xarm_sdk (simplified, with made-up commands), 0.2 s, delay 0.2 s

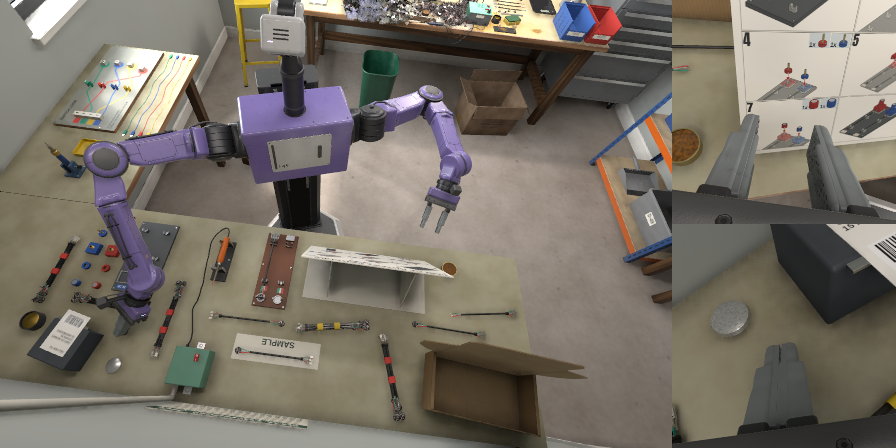R 512 -630 38, 47 -62 -63, -80 -60 0, 0. L 422 371 179, 65 -46 -60, -58 -82 -1, 40. Base. Camera 804 -83 1057, -45 15 -88, 22 97 6
right.set_servo_cartesian([511.9, -630.1, 38.4, -179.7, -51.0, -53.4])
right.set_gripper_position(0)
left.set_servo_cartesian([422.3, 370.8, 179.3, -179.5, -52.9, -35.5])
left.set_gripper_position(362)
base.move(0.0, 0.0, 0.0)

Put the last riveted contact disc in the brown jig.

right.set_servo_cartesian([561.3, -593.3, 108.8, -179.7, -51.0, -39.0])
left.set_servo_cartesian([422.3, 371.0, 179.2, -179.6, -52.9, -35.5])
base.move(-0.2, 0.0, 0.0)
